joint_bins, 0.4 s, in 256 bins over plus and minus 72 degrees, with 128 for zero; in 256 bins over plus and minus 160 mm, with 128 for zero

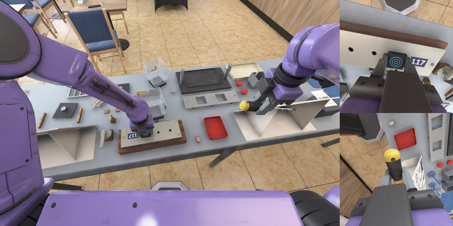R joints 133 78 69 126 -25 -128 4, 379 -300 318, 0 0 -100, 100 0 0, 32. L joints 139 -1 22 122 -31 -27 -110, 389 117 89, 0 -1 -100, -18 98 -1, 47. Torso joints 840. Base. Head 0 57. Camera 120 0 682, 54 0 -84, 0 -100 0

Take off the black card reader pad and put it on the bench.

128 127 128 128 128 128 128 60 134 143 124 128 129 116 121 101 128 128 128 128 128 128
